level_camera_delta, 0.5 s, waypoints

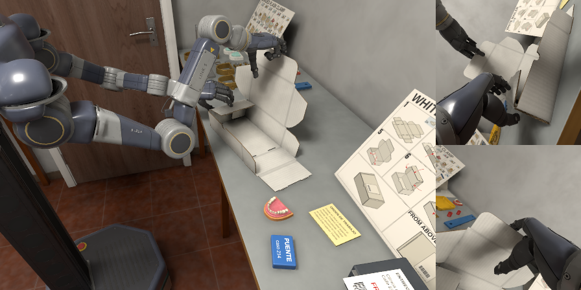R 147 348 839, 38 90 20, 80 -43 42, 87, tips 15 -5 125, 23 96 126, 7 99 126, -10 40 66, -22 39 59. L -1 518 879, 61 72 32, -79 53 32, 60, tips 15 -9 124, 22 -83 126, 4 -85 125, -13 -85 122, -28 -87 109. Base. Camera 598, -2 62 78, 100 3 0

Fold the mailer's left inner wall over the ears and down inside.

R461495478500500500501t500500500i501502500m500500500r500500500l500500500 L500502501500499500499t500501500i500501500m500500500r500500500l500499500 B500500500
